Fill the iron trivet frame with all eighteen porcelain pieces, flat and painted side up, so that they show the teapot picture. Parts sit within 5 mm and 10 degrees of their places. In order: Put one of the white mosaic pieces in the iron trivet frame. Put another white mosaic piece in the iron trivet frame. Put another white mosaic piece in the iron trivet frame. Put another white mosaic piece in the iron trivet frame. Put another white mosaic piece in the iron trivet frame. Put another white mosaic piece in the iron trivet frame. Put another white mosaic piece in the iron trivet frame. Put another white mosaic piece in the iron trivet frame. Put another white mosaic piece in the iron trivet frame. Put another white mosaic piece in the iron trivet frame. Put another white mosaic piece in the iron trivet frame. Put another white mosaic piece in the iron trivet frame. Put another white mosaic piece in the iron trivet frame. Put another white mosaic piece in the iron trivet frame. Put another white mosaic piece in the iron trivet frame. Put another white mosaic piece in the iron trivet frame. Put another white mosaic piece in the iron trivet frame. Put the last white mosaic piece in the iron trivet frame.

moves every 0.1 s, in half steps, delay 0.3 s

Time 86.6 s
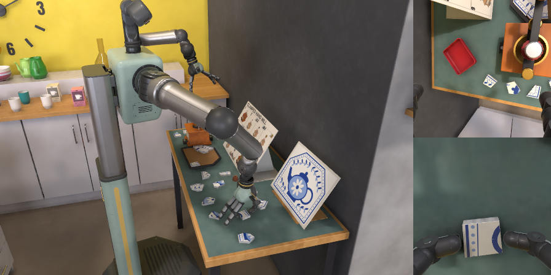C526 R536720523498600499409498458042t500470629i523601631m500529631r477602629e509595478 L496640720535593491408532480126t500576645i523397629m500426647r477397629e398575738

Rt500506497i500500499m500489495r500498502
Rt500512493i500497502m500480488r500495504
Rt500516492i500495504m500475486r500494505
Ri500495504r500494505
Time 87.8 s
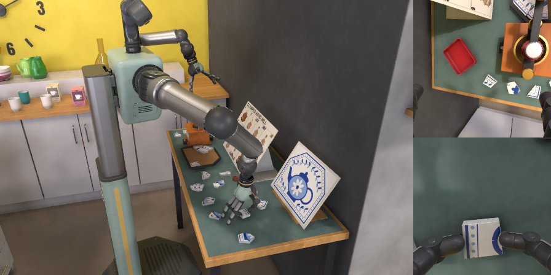C526 R536718523498600499409498458034t500473630i523589640m500525630r477588640e509595477 L496640720535593491408532480126t500576645i523397629m500426647r477397629e399575738

Ri500496502
hold
Ri500511493r500512493
Ri500515490r500515491
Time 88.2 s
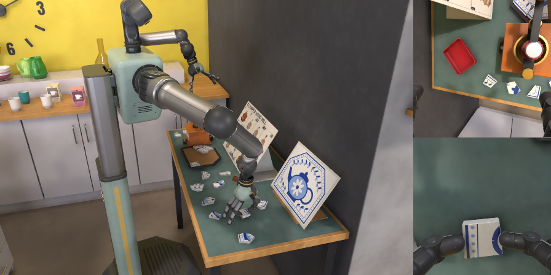C526 R536717522498600499409498458034t500473630i523584643m500525630r477579644e508595477 L496640720535593491408532480126t500576645i523397629m500426647r477397629e398575738

Ri500514490r500515491
Ri500511491r500512492
Ri500509493r500509494
Rr500507495
Rr500506496
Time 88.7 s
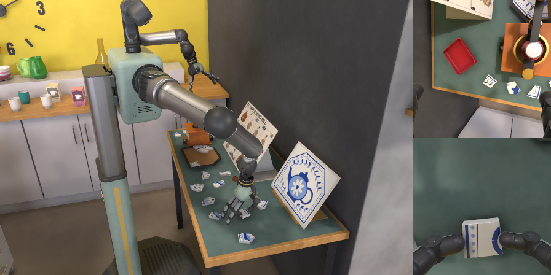C526 R536717522498600499409498458034t500473630i523595635m500525630r477591637e508595477 L496640720535593491408532480126t500576645i523397629m500426647r477397629e398575738

Rr500504496
hold
hold
R496488505500502500500
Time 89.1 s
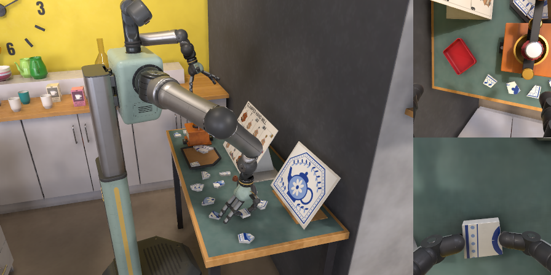C526 R536717522498600499409498458034t500473630i523604628m500525630r477602629e508595477 L496640720535593491408532480126t500576645i523397629m500426647r477397629e398575738

R492476514500508500500
R483468537500518500500
R474466561500528500500
R464468588498538499500
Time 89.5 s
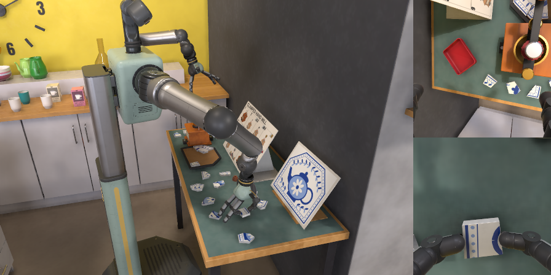C526 R536716523498600499409498459034t500473630i523604628m500525630r477602629e508595477 L496640720535593491408532480126t500576645i523397629m500426647r477397629e398575738

R457470604498546499500
R453474613498552499500
R453478613498554499500
R453484611500552500500e563518593
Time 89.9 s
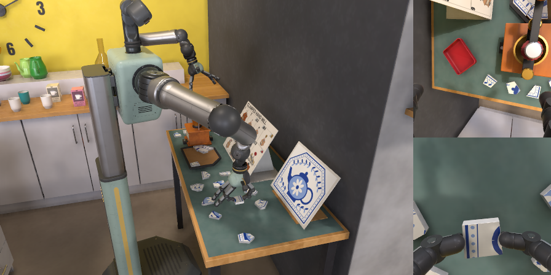C526 R530709538498600499402498482034t500473630i523604628m500525630r477602629e512594480 L496640719535593491408532480126t500576645i523397629m500426647r477397629e399575738

R451486613500552500500e561518605
R451490611500552500500e553524613
R452494615500554500500e545528625
R453496613500554500500e536518633
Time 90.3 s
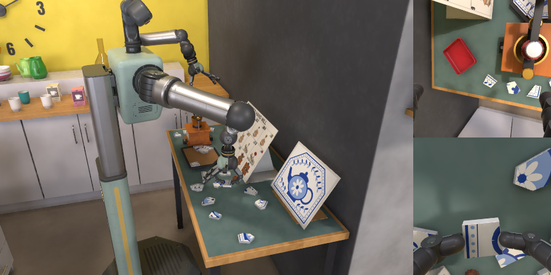C526 R520705563498600499402498521034t500473630i523604628m500525630r477602629e525598497 L496641720535593491408532480126t500576645i523397629m500426647r477397629e399575738

R452498615500554500500e527510643
R453502613500552500500e515504644
R453506611500552500500e503500642
R453510611500554500500e488512636
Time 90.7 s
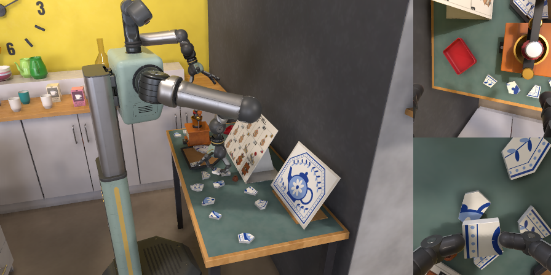C526 R509704589498600500418498558034t500473630i523604628m500525630r477602629e535603524 L496641720535593491408532480126t500576645i523397629m500426647r477397629e398575738

R455514606501552498500e478508627
R459518592501544498500e473510607
R468520574500534500500e473516580
R478518546502524501500e478522546
